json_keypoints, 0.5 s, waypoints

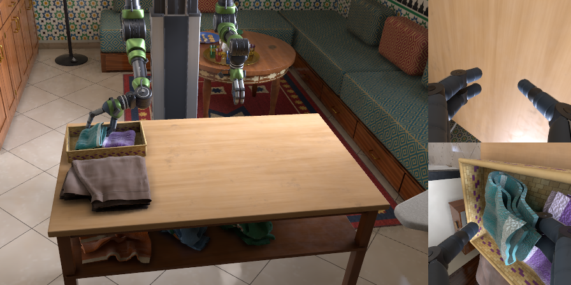R 497 -401 70, 19 -67 -72, -19 69 -69, 55, tips 0 -37 146, 12 35 147, -12 35 147. L 429 211 142, 50 -1 -87, -87 1 -50, 47, tips 0 33 146, 12 -31 147, -12 -32 147. Base. Camera 2204 -292 1036, -83 19 -52, 19 98 5
{"right": {"points": [475.0, -320.2, 156.7, 504.5, -426.5, 96.4, 490.0, -374.6, 44.4], "thumb": [0.0, -36.8, 145.6], "index": [11.5, 35.4, 146.5], "middle": [-11.5, 35.1, 146.8]}, "left": {"points": [369.1, 212.1, 245.9, 399.9, 211.7, 125.2, 458.2, 211.2, 158.8], "thumb": [0.0, 33.1, 145.8], "index": [11.5, -31.1, 146.7], "middle": [-11.5, -31.5, 146.6]}, "base": [0.0, 0.0, 0.000]}

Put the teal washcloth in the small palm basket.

{"right": {"points": [469.0, -277.6, 164.6, 498.5, -383.9, 104.3, 484.0, -332.0, 52.2], "thumb": [0.0, -36.4, 145.2], "index": [11.5, 34.8, 146.6], "middle": [-11.5, 35.2, 146.6]}, "left": {"points": [369.0, 212.1, 246.0, 399.7, 211.6, 125.2, 458.2, 211.2, 158.9], "thumb": [0.0, 33.1, 145.9], "index": [11.5, -31.4, 147.0], "middle": [-11.5, -31.6, 147.1]}}
